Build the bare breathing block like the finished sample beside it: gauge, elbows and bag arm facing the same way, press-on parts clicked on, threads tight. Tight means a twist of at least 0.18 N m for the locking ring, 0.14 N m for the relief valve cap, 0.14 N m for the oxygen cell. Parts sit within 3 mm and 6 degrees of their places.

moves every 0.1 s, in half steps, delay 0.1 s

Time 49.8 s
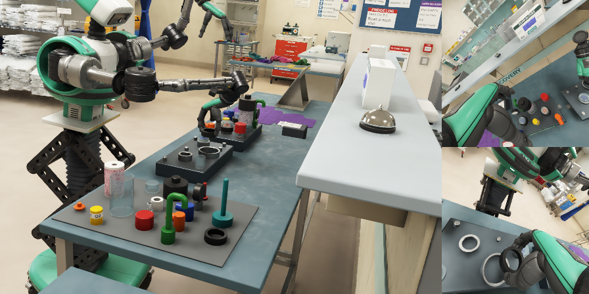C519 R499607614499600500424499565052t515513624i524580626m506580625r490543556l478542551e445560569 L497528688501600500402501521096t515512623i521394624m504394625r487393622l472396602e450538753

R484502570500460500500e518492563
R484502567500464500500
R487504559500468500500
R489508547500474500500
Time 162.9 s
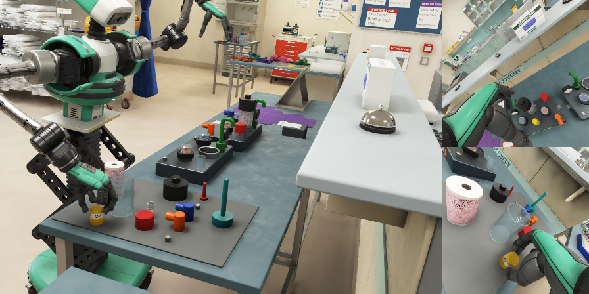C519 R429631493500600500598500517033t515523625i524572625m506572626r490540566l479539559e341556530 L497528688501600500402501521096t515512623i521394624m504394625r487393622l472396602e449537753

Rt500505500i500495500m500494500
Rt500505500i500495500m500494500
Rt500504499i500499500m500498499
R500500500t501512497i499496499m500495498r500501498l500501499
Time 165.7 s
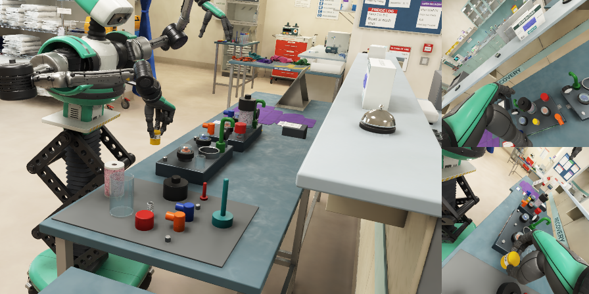C519 R460596566500600500531501595024t515528624i524567625m506567625r490542556l478542551e376556521 L496528688501600500402501521096t515512623i521394624m504394625r487393622l472396602e450538753

R542500605501464499500
R542498605500464500500
R542500607500464500500
R544498606501464499500
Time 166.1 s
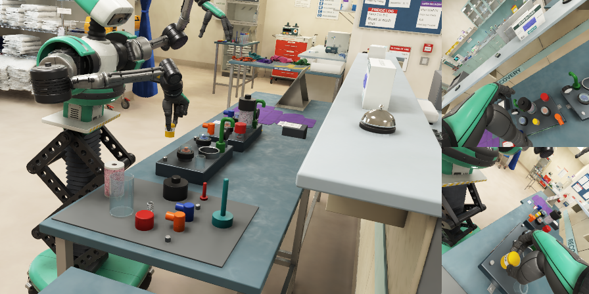C519 R469596588499600499505501600024t515528624i524567625m506567625r490542556l478542551e400556524 L496528688501600500402501521096t515512623i521394624m504394625r487393622l472396602e450538753

R542500605501464499500
R541504600501466499500e604498558
R534518586501468499500
R527538565501472499500
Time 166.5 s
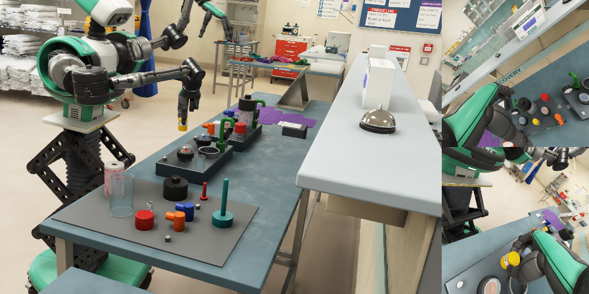C519 R478598609500600500480500598024t515528624i524567625m506567625r490542556l478542551e421557536 L497528688501600500402501521096t515512623i521394624m504394625r487393622l472396602e450538753

R514558540500476500500
R506566517500482500500
R502560504501488499500
R500544500
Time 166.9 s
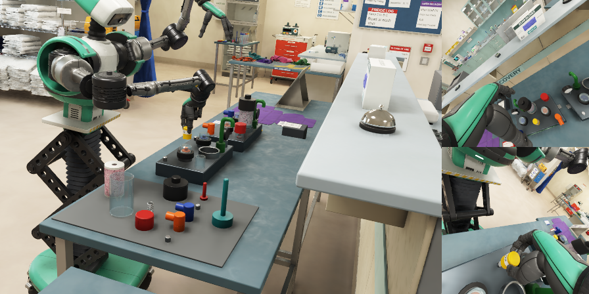C519 R480611614499600500467500594024t515528624i524567625m506567625r490542556l478542551e427563541 L497528688501600500402501521096t515512623i521394624m504394625r487393622l472396602e450538753

R499526499e501502501
Re499496499
R500500500
hold
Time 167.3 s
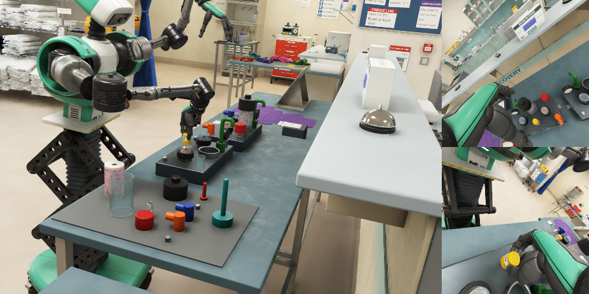C519 R480614614500600500466500594024t515528624i524567625m506567625r490542556l478542551e427563541 L496528688501600500402501521096t515512623i521394624m504394625r487393622l472396602e450538753

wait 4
R500500500
R500504500501500501500
R500510500
R500516500501500501500
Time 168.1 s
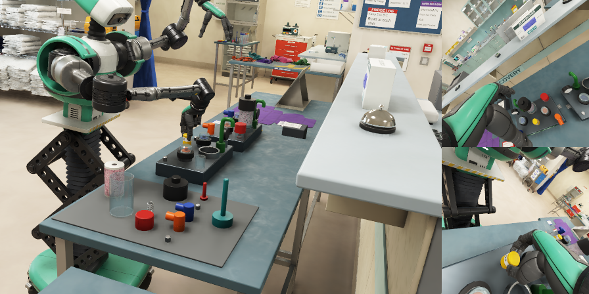C519 R480615614499600501466499594024t515528624i524567625m506567625r490542556l478542551e427564541 L497528688501600500402501521096t515512623i521394624m504394625r487393622l472396602e450538753

R500518500
R500516500500506500500
R499510499500542500500t500520494i498489497m501489496r499501500
R497504497500582500500
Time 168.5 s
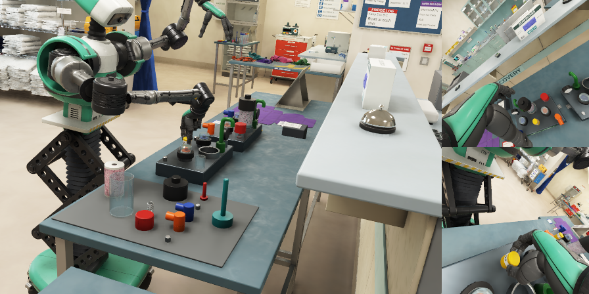C519 R480618614499600501477499597024t515528624i524567625m506567625r490542556l478542551e425566540 L497528688501600500402501521096t515512623i521394624m504394625r487393622l472396602e450538753

R497500497500602500500e434480447
R497500497500602500500
R499500499501596499500
R499502499501590499500
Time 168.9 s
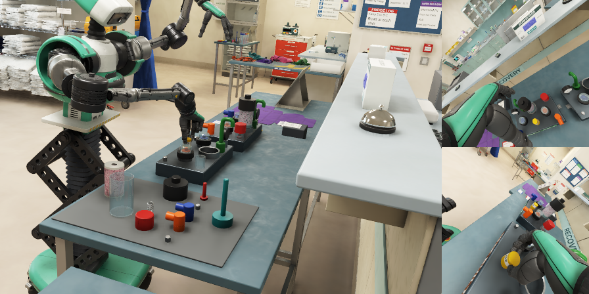C519 R480618614500600501545499589024t514528624i524567625m507567626r490543556l478542551e414561531 L496528688501600500402501521096t515512623i521394624m504394625r487393622l472396602e449537753

R499502499500588500500
R497502500499588501500
R499500499499590499500t503519495
R497500500499598499500
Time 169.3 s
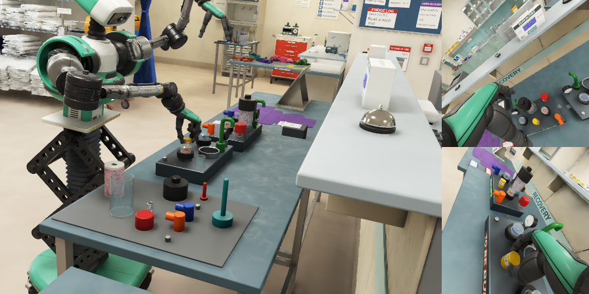C519 R480618614501600501589499545024t514528624i524567625m507568626r490543556l478542551e413561530 L497528688501600500402501521096t515512623i521394624m504394625r487393622l472396602e449537753

R499500501499606499500
R499500501500610500500e576524559
R499500501500610500500
R499500501499612501500t503520494e583520585
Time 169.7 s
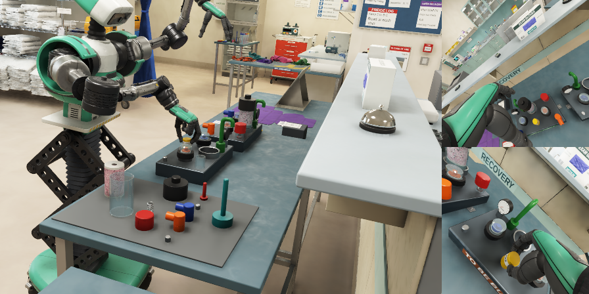C519 R480618615502600501596498471024t514528625i524567625m507567626r490543556l478542551e426566541 L497528688501600500402501521096t515512623i521394624m504394625r487393622l472396602e450538753

R499502501499612501500e580492590
R500502503496610502500e574460593
R500500503496606502500e561444587
R499500501496576502500e538458559
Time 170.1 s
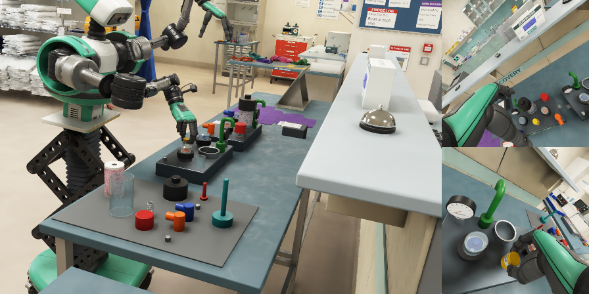C519 R480618615502600499548498412024t514528625i524567625m507567626r490543556l478542551e441561558 L496528688501600500402501521096t515512623i521394624m504394625r487393622l472396602e450537753

R500500500499534501500
hold
hold
Rt502513497i499493499m499493498e502490504
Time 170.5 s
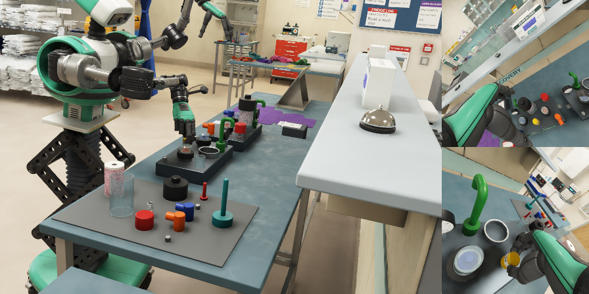C519 R480618615501600498534498406024t515527625i524567625m507567626r490543556l478542551e442559562 L496528688501600500402501521096t515512623i521394624m504394625r487393622l472396602e450538753

Rt500502500i500499500m500499500
Rt500499500i500501500m500501500e502482504
R499500499500498500500t500499500i500501500m500502500
Rt500498500i500502500m500502500e502480504
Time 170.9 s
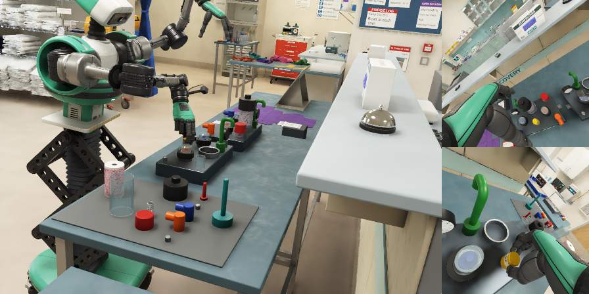C519 R480618615501600498535498406028t514526625i524568626m507569626r490543556l478542551e443556562 L496528688501600500402501521096t515512623i521394624m504394625r487393622l472396602e449537753

R500500500500490500500t500498500i500503500m500502500
R499500499499456501500t500492499i500508499m500506499r500499502l500499502e486470474
R497500497500420503500r501497504l500499503
R494500497501416501500t500495500i500504500r500498506l501498506
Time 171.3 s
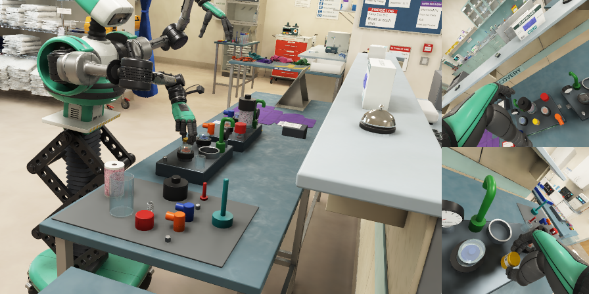C519 R480619615501600498561498421040t514520624i524575625m507574625r490541558l478541552e440550557 L497529688501600500402501521096t515512623i521394624m504394625r487393622l472396602e450538753

R494500497500432500500r500499504l500500504e465484449
R497502500500442500500t501500500r500500502l500500502
R500502500501442501500m499500500r500500502l500500502e463488455
R500502500501424501500r500500502
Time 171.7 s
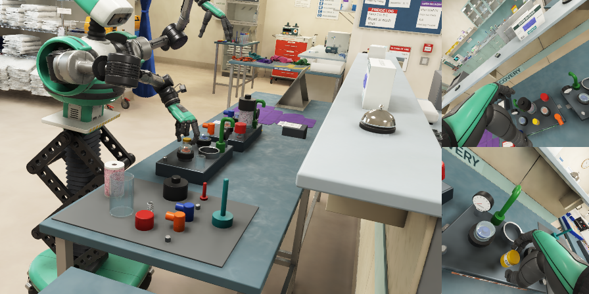C519 R479619615501600499590499457042t515518624i524576625m507575625r490540562l478540556e433548547 L497528688501600500402501521096t515512623i521394624m504394625r487393622l472396602e450538753

R499500499501404501500r500500502e429488429
R497500497501392501500r500500502l501500502
R498498496501392501500r500500502
R500500497503404503500r500500502e448490462
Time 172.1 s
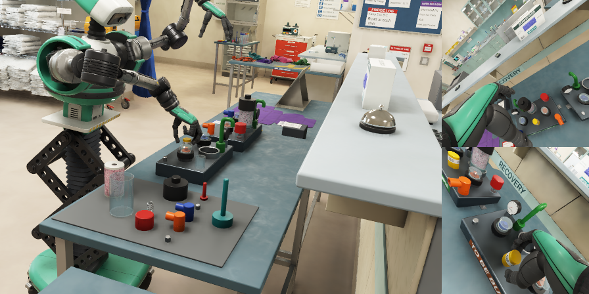C519 R479619615500600499596500527042t515518624i524576625m506575625r490540565l479540559e419546535 L496528688501600500402501521096t515512623i521394624m504394625r487393622l472396602e449537753

R503498500504416501500l500499501
R503498500503424500500
R504498498503428500500
R504498498501430501500e507522501
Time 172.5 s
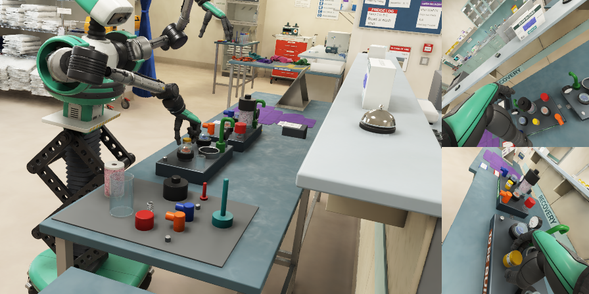C519 R479619614499600500566501575042t515518624i524576625m506575625r490540566l478539560e415544532 L497528688501600500402501521096t515512623i521394624m504394625r487393622l472396602e449537753

R503498500500426500500e511556500
R500500500500414500500e523576508
R501500499503402500500
R503498500503394500500
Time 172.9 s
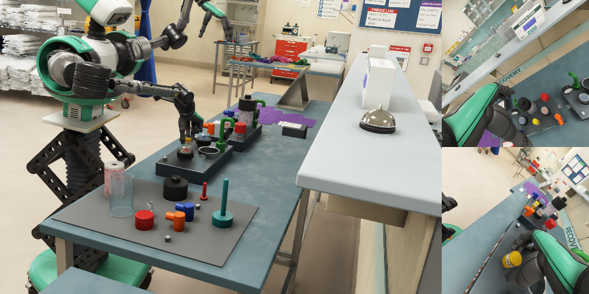C519 R479619614499600500513501599042t515518624i524576625m506575625r490540566l478539560e419557534 L496529688501600500402501521096t515512623i521394624m504394625r487393622l472396602e450538753

R503496503501390501500e566522558
R500498503500388500500
R501498501500388500500t500502500i500498500m500498500e571504579
R501502501499388499500t500507500i500492500m500493500
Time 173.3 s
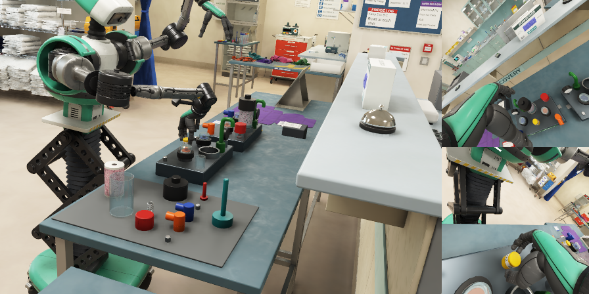C519 R479619614499600501439499579042t515518624i524575625m506575625r490540566l478539560e433561548 L496528688501600500402501521096t515512623i521394624m504394625r487393622l472396602e449537753

R503500500499388499500t500505500i500494500m500495500e558492584
R503500500499390499500t500506499i500497499m500498499r500500499l500500499
R503498500497394497500t499500500i500498500m500499500r500499500l501500500
R503498500497430497500t500503500i500495500m500496500r500500501e522488547
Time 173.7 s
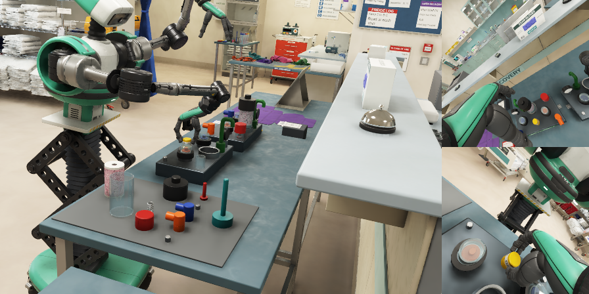C519 R480619615499600501401499513030t515524624i524569625m506570624r490540566l478539559e443560563 L497528688501600500402501521096t515512623i521394624m504394625r487393622l472396602e450538753

R501498499496476499500i500496501m500497501r500500501
R498500496496536499500t500504500i499500500m500496500
R498504496497580500500t500501500i500501499m500501500
R498502496500604500500t501507499i499495499m500497499r500500499l500500499e462506426
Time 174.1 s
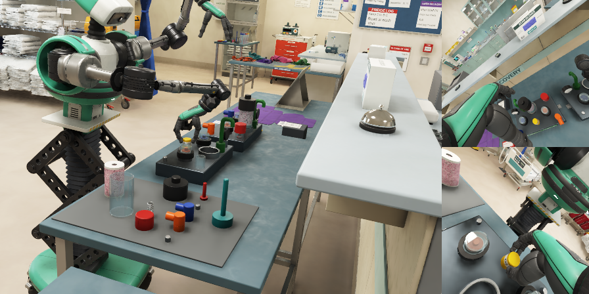C519 R480619615499600499404500528028t514525624i524568625m506568625r490540567l479539560e442560561 L496528688501600500402501521096t515512623i521394624m504394625r487393622l472396602e449537753

R497502497500612500500t502515497i499490498m500494498r500500497l500500497
R496500499500612500500t503519494i499488497m500490496e442498416
R496500499500612500500m500490496r500500497
R496502499499612499500t504520494i499489497m500489496r500500497l501501497
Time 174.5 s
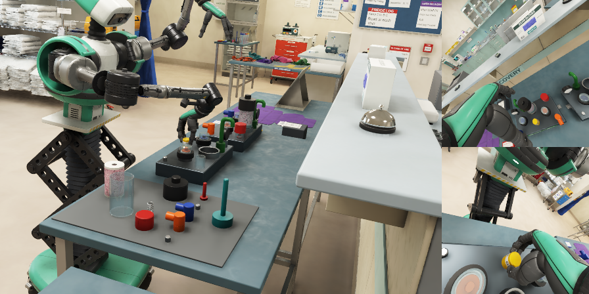C519 R480619615499600499452500587024t514527624i524565625m506567625r490540564l479539557e431560545 L497528688501600500402501521096t515512623i521394624m504394625r487393622l472396602e449537753

R494502500500612500500r500500497e429482432
R494502500500606500500r500500497
R494502500500600500500m499490497r500500497l500500498
R493502502500594500500
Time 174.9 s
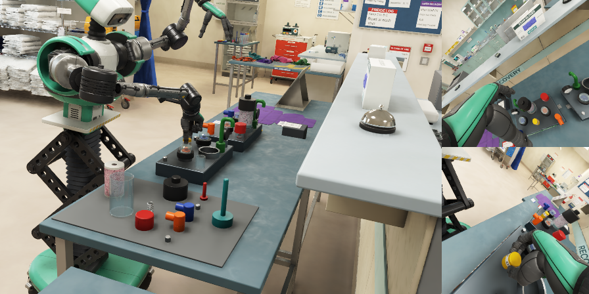C519 R480619615499600499525501597024t513527624i525565625m506567625r490540560l479540554e418556534 L497528688501600500402501521096t515512623i521394624m504394625r487393622l472396602e450538753

R493504502500586500500t506519495r500501497l500500498
R492504500499580501500
R492504500497582500500
R492504503497584500500m500489496r499501499l500501499
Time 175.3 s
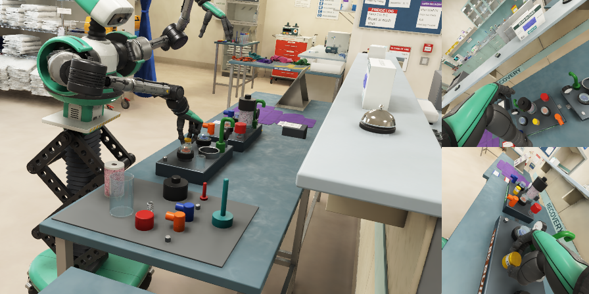C519 R480619615498600499575502566024t514528624i525566625m506568625r490541557l479540552e414551531 L497528688501600500402501521096t515512623i521394624m504394625r487393622l472396602e450538753

R492504503497588500500
R492506503497598500500
R492506503497608500500i497488497r500501499l500501499
R494504503497610500500e576508565
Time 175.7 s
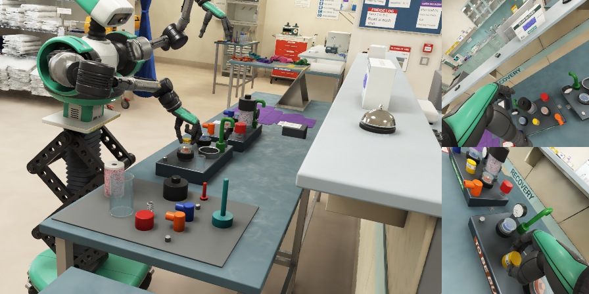C519 R480619615499600500600501503024t515529624i525567626m506568625r490541557l478541552e422554537 L497528688501600500402501521096t515512623i521394624m504394625r487393622l472396602e450538753

R494504503497610500500
R494504503497612500500e575516583
R494504503497612500500t502511497i499491498m500493498r500501500e569512588
R494504503496610502500t500503500i500498500m500498500r500501500e560480591
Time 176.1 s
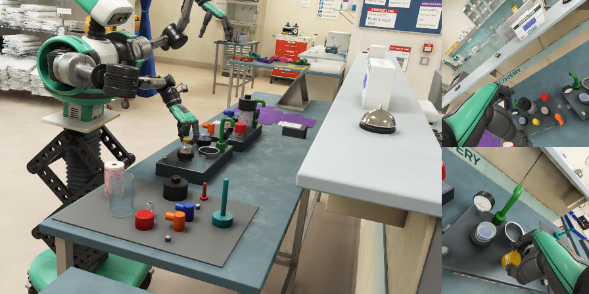C519 R480619615499600500573501431024t517528624i524567626m506568625r490542556l478542551e437556552 L497529688501600500402501521096t515512623i521394624m504394625r487393622l472396602e450538753

R494504503496598502500t499499500i500501500m500501500r500499500e546458583
R494502503497560500500t499498500m500502500r500499500
Rt499498500i499501500m500502500
Rt499497500i499501500m500502500
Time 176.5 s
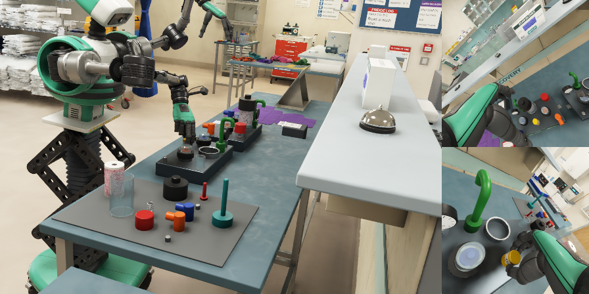C519 R479620616499600499535500406029t517527624i525571626m506571626r490541556l478542551e443551563 L497528688501600500402501521096t515512623i521394624m504394625r487393622l472396602e450538753

Rt499493500i499506499m500506500r500499502l500499501
Rt499493500i499506499r500499506l501497503
Rt499494500i499505499m500503500l501498505
Ri500501500
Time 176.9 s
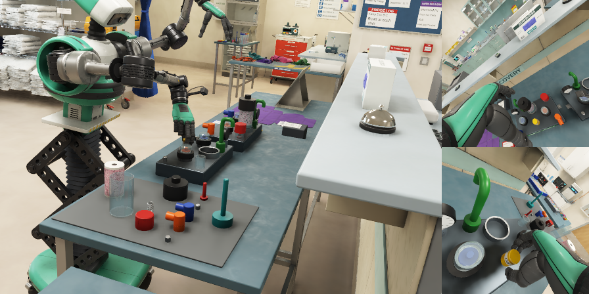C519 R479620616499600499535500406042t516520624i523577625m506576626r490540561l479539554e443551563 L496528688501600500402501521096t515512623i521394624m504394625r487393622l472396602e450538753

R501500499500494500500i500499500r500500502l500500502e499484501
R500500497500456500500r500500502l500501503e487454485
R498498496500416500500i500499500r500500502l500500504
R497498494500394500500r500500502l500500503
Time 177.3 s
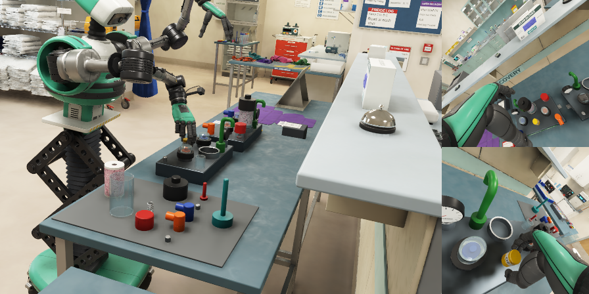C519 R479620616499600499561500421042t515518624i523576625m506576626r490540564l479539558e440544559 L497529688501600500402501521096t515512623i521394624m504394625r487393622l472396602e450538753

R498498493500390500500r500500502
R500498494501390499500r500500502
R501498496503390500500e423492418
R501498499501390501500
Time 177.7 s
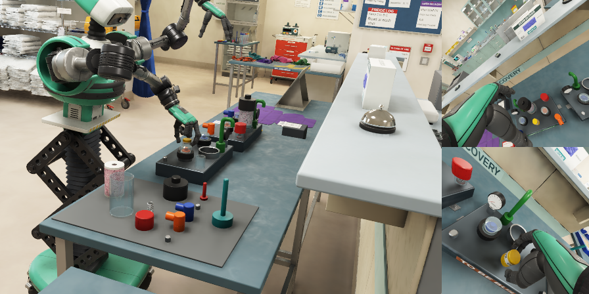C519 R479620614499600498599500488042t515518624i523576625m506576626r490540566l478539559e427542543 L497528688501600500402501521096t515512623i521394624m504394625r487393622l472396602e450538753

R503496497503392500500e431492445 Le499500501
R501498499503404500500
R503498497503420500500
R504498498503428500500
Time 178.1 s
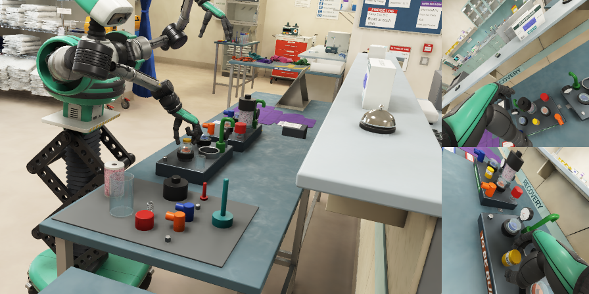C519 R479620614500600498584501554042t515518624i523576625m506576626r490540566l478539559e416540535 L496528688501600500402501521096t515512623i521394624m504394625r487393622l472396602e449537753

R506498497503432500500
R504498498501434499500e500524494
R503498500500436500500e504556490
R501500501500428500500e511582494
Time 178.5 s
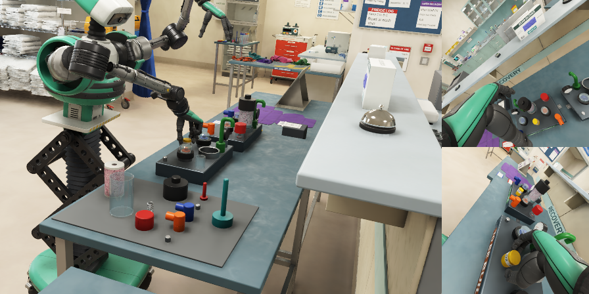C519 R480619614501600499551501586042t515518624i523576625m506576626r490540566l478539559e416544533 L496528688501600500402501521096t515512623i521394624m504394625r487393622l472396602e449538753

R503498500500412500500e526584507
R501500499501400501500
R501500501501394501500
R503496503500390500500e568518562
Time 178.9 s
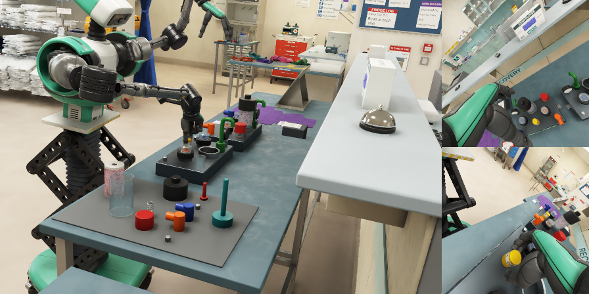C519 R480619614500600500486500599042t515518624i523576625m506575626r490540566l478539559e424558538 L497528688501600500402501521096t515512623i521394624m504394625r487393622l472396602e450538753

R500498503500388500500
R500498503500388500500t500504500i500495500m500495500e570500581
R500502503497388500500t500510500i500490500m500489500
R501498501497388500500t500503500i500498500m500498500
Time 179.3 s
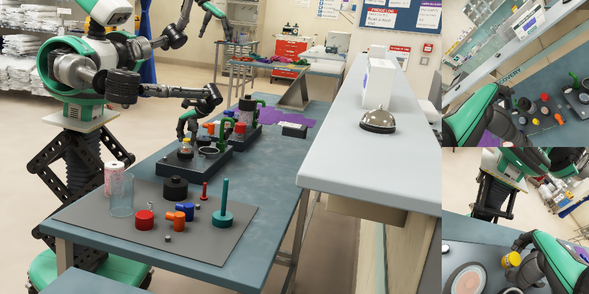C519 R480619614500600501419499559034t515522624i524571626m506571626r490540566l478539559e438560553 L496529688501600500402501521096t515512623i521394624m504394625r487393622l472396602e450538753

R501498501497388500500i500499500m500498500e544488582
R500498500496406499500t500502500i500496500m500499499
R501498499497448497500m500499500
R501500499497500497500t500504500
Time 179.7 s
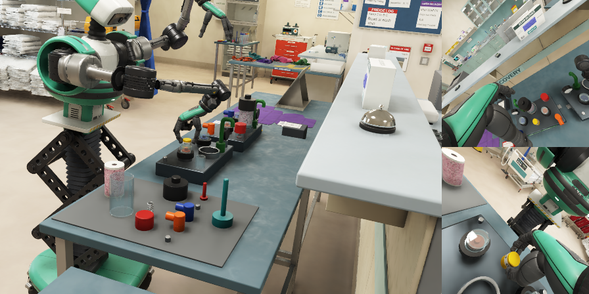C519 R480619615499600501400499501028t515525624i524568626m506569625r490540566l478539559e444558566 L497528688501600500402501521096t515512623i521394624m504394625r487393622l472396602e449537753

R500500497499556499500t500501500m500499500
R500500497499592499500t500507498i499494498m500496498r500500499e471504440
R500500497500608500500t502514496i499491497m500493497r500500497l501500497
R499500499500610500500t502520494i498489496m500490496e447500419
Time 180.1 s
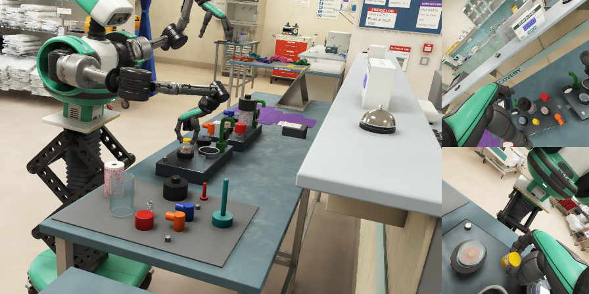C519 R480619614500600499415500553025t515527624i524566625m506568625r490540565l478539559e439559555 L497528688501600500402501521096t515512623i521394624m504394625r487393622l472396602e450538753

R499500499500612500500i498489497r500500497
R499498499500612500500m500490497r500500497l501501498e432490421
R499498499501612499500t503518495r500500497l501501498
R500500500501608499500r500500497l500500498e430476438
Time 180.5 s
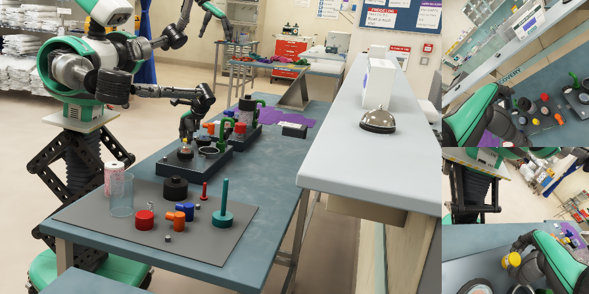C519 R480619614499600499478501598024t514528624i524566625m506568625r490540561l479540555e426558540 L496528688501600500402501521096t515512623i521394624m504394625r487393622l472396602e449537753

R500500500501604499500r500500497l500500498
R500500500500598497500e452454466
R499500499500588497500r500501497l500501498
R499500499500576500500e481452494
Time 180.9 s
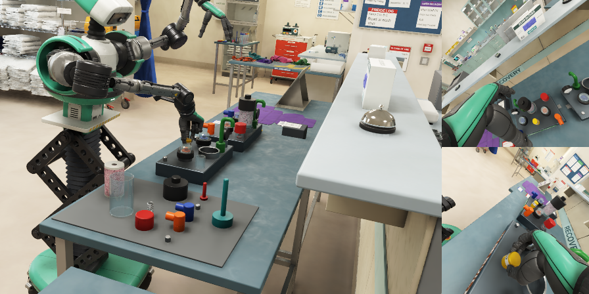C519 R480619615500600499546501589024t515528624i524566625m506568625r490540558l479540553e416550532 L496529688501600500402501521096t515512623i521394624m504394625r487393622l472396602e449538753

R499500499500572500500
R499500499499572499500i498489497r499501499l500501499e500472503
R497500500499574499500 Le501504499
R500500500500578500500
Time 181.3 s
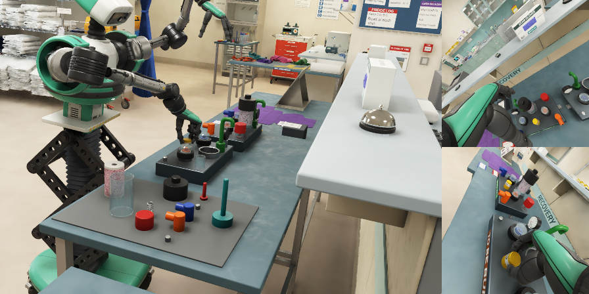C519 R480619615500600500584500555024t515528624i524566626m506568625r490542557l478541552e416545533 L496529688501600500402501521096t515512623i521394624m504394625r487393622l472396602e450538753

R500500500500592500500t503517495r500501499
R500500500499604499500
R500500500499610499500e573508562
R500500500499612501500
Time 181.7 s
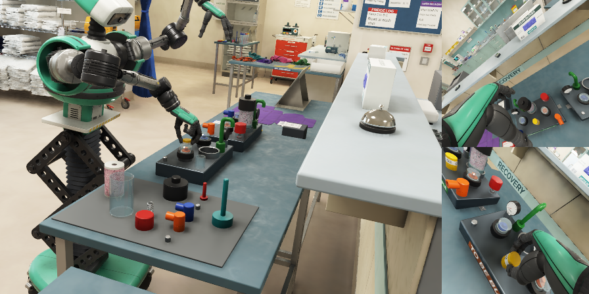C519 R480619615501600500599500488024t516528624i524566626m506568625r490542556l478542551e426547541 L496528688501600500402501521096t515512623i521394624m504394625r487393622l472396602e449537753

R500500500499612501500e575508583
R500500500500610500500t501513497i499491498m500493498
R500500500497610500500t500505499i500497499m500498499e557510583
R500500500499604501500t500499500i500501500m500501500e546482586
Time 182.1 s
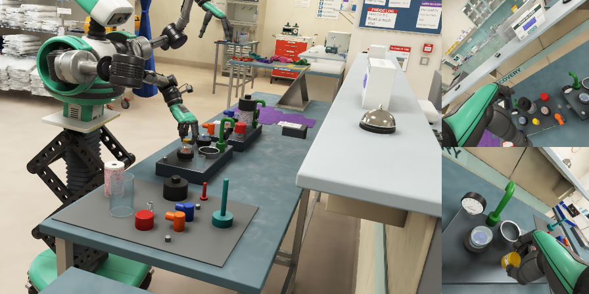C519 R480619615500600501561500421025t516527624i524566626m506568625r490542556l478542551e439550557 L497528688501600500402501521096t515512623i521394624m504394625r487393622l472396602e449537753

R499500501497566500500t500499500i499502500m500502500
R499498499499526499500t500498500i499502500m500502500e508486521
R499500499500504500500t501498500i500502500m500502500
Rt500495500i500506500m500505500r500499501l500499501
